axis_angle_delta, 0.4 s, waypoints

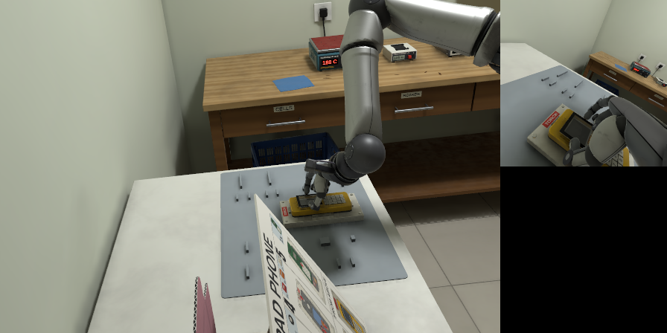R 434 -277 857, 43 -7 -90, -16 -99 0, 24, tips 14 14 91, 14 63 91, 6 38 53, -8 36 47. Base. Camera 696 491 1418, -16 -85 -50, -97 24 -9

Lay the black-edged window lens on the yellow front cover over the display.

position: 0.0 0.0 -0.3; gripper: 0.8; thumb: 0.0 0.5 -0.1; index: 0.1 -0.6 -0.2; middle: 0.0 0.0 0.0; ring: 0.0 0.0 0.0
base: 0.0 0.0 0.0
